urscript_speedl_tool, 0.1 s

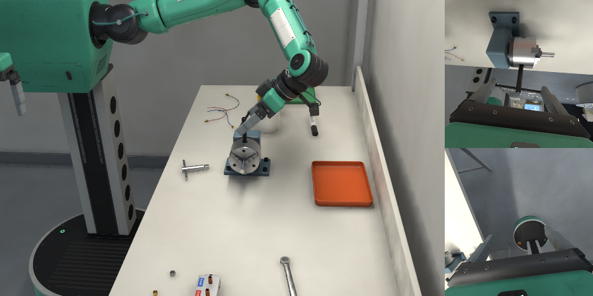R -517 453 1020, 0 100 0, -99 0 13, 110. L 37 580 1166, -68 71 19, -29 -3 -96, 99. Camera 756, -2 49 87, 100 5 0

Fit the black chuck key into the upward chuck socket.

speedl(in_tool([0.000, 0.000, 0.000, 0.00, 0.00, 0.00]), a=5) # right
rq_move(0) # right
speedl(in_tool([0.009, 0.000, 0.006, 0.00, 0.04, 0.00]), a=5) # left
rq_move(48) # left
